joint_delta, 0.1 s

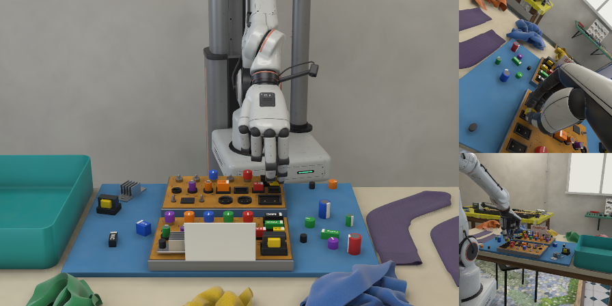R joints 11 -16 135 -9 28 -4, 510 -67 83, 1 0 -100, 98 -21 1, 7, tips 21 51 176, 33 80 178, 9 81 177, -14 61 79, -31 60 72. Torso joints 363. Base. Camera 1850 -422 684, -91 17 -37, 19 98 -1

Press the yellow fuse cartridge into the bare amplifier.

R504501506515495484493t502518494i498491497m499493497r500500500l501500500 B500500500
